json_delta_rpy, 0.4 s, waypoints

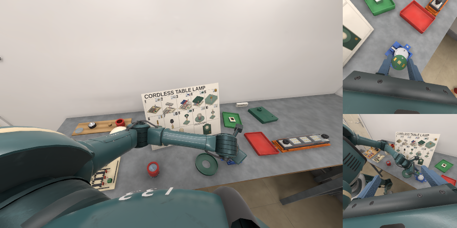R 288 -244 395, 28 83 -47, 96 -29 6, 110. L 465 -103 86, 53 -31 -79, -51 -86 -1, 41. Base. Head 24 42. Camera 106 34 558, 68 30 -67, 41 -91 0

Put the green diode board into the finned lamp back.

{"right": {"position": {"x": -0.2, "y": 0.2, "z": -0.1}}, "left": {"position": {"x": -0.1, "y": -3.7, "z": -14.2}, "rotation": {"roll": -0.2, "pitch": -0.2, "yaw": -0.3}, "grip": 0.33}, "base": {"forward": -0.1, "left": 0.0, "turn_left": 0.0}}
